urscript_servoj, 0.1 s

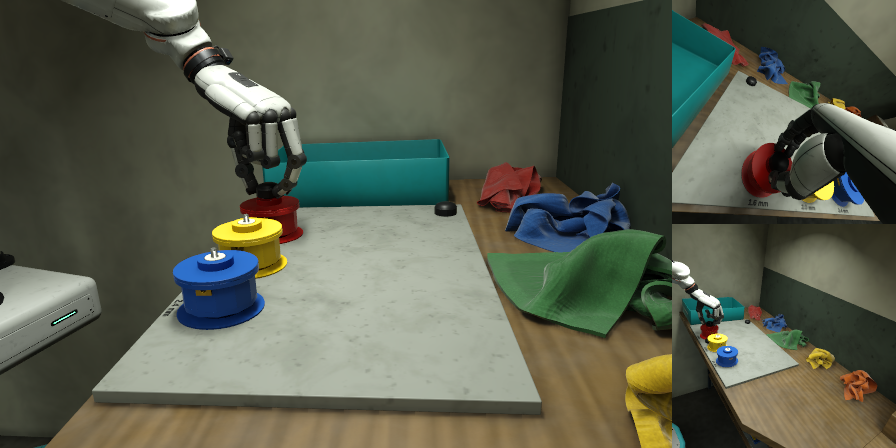R joints -49 -5 120 -54 54 59, 452 323 904, 1 0 -100, 100 0 1, 35, tips 21 36 177, 34 91 179, 9 92 178, -14 57 94, -30 56 85. Torso joints 355. Base. Camera 898 -397 1095, -40 87 -30, 92 40 -5
servoj([-0.8634, -0.0932, 2.0983, -0.9407, 0.9384, 1.0233])
rq_move(190)
set_thumb([0.021, 0.036, 0.177])
set_index([0.034, 0.091, 0.179])
set_middle([0.009, 0.092, 0.178])
set_ring([-0.014, 0.057, 0.094])
set_little([-0.030, 0.056, 0.085])
set_torso([0.355])
set_base([0.000, 0.000, 0.0000])

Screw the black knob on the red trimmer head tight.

servoj([-0.9249, -0.0097, 2.0121, -1.0587, 1.1933, 1.2450])
rq_move(221)
set_thumb([0.022, 0.049, 0.174])
set_index([0.033, 0.088, 0.177])
set_middle([0.009, 0.090, 0.176])
set_ring([-0.014, 0.058, 0.091])
set_little([-0.029, 0.056, 0.082])
set_base([0.000, 0.000, -0.0001])
